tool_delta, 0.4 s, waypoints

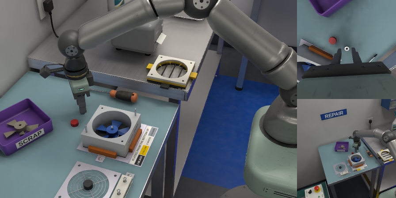R -208 752 852, 0 100 0, -34 0 94, 32. Base. Camera 1586, 0 65 76, 100 0 0

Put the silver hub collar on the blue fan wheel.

R500502521 B500500500
